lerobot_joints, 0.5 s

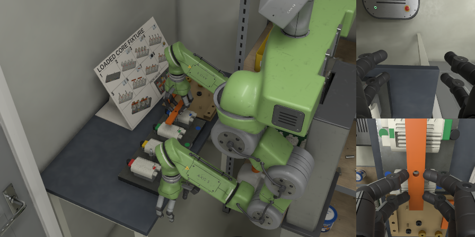R joints 1 -18 59 74 117 152 113, 458 -201 127, 0 0 -100, 100 5 0, 17, tips 19 -16 146, 18 18 146, -18 17 146, -18 -16 146. L joints 0 -56 56 110 55 -142 -34, 276 197 103, -1 0 -100, 0 100 0, 80, tips 19 48 146, 18 -48 146, -18 -48 146, -18 48 147. Torso joints 830. Base. Camera -150 957 1355, 33 -63 -70, -89 -45 -2
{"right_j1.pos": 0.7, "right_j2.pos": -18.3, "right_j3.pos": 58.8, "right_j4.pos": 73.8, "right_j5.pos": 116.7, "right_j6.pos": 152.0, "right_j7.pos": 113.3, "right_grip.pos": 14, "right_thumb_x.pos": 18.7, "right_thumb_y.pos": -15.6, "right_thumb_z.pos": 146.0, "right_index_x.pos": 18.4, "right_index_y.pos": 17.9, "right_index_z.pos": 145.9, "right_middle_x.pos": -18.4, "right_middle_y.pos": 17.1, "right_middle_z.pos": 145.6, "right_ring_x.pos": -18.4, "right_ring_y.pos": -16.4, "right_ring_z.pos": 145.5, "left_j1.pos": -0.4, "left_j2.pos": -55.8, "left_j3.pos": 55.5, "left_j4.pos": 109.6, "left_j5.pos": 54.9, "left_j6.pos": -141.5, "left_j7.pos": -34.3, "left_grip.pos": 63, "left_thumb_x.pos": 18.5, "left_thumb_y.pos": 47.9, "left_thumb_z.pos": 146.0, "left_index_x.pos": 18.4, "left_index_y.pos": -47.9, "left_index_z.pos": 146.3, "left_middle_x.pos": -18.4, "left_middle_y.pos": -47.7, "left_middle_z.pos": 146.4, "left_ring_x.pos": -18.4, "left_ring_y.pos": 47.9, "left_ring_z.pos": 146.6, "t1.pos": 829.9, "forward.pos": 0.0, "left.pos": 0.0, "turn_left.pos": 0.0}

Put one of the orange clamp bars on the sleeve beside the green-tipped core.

{"right_j1.pos": 0.6, "right_j2.pos": -17.4, "right_j3.pos": 55.4, "right_j4.pos": 75.3, "right_j5.pos": 118.9, "right_j6.pos": 149.4, "right_j7.pos": 114.9, "right_grip.pos": 2, "right_thumb_x.pos": 18.6, "right_thumb_y.pos": 8.8, "right_thumb_z.pos": 133.7, "right_index_x.pos": 18.4, "right_index_y.pos": -15.9, "right_index_z.pos": 127.5, "right_middle_x.pos": -18.4, "right_middle_y.pos": -15.5, "right_middle_z.pos": 127.6, "right_ring_x.pos": -18.4, "right_ring_y.pos": 15.4, "right_ring_z.pos": 128.7, "left_j1.pos": -0.4, "left_j2.pos": -55.8, "left_j3.pos": 55.5, "left_j4.pos": 109.6, "left_j5.pos": 54.9, "left_j6.pos": -141.5, "left_j7.pos": -34.3, "left_grip.pos": 64, "left_thumb_x.pos": 18.5, "left_thumb_y.pos": 48.2, "left_thumb_z.pos": 146.0, "left_index_x.pos": 18.4, "left_index_y.pos": -48.7, "left_index_z.pos": 146.3, "left_middle_x.pos": -18.4, "left_middle_y.pos": -48.5, "left_middle_z.pos": 146.3, "left_ring_x.pos": -18.4, "left_ring_y.pos": 48.2, "left_ring_z.pos": 146.6, "t1.pos": 829.9, "forward.pos": 0.2, "left.pos": 0.0, "turn_left.pos": 0.0}
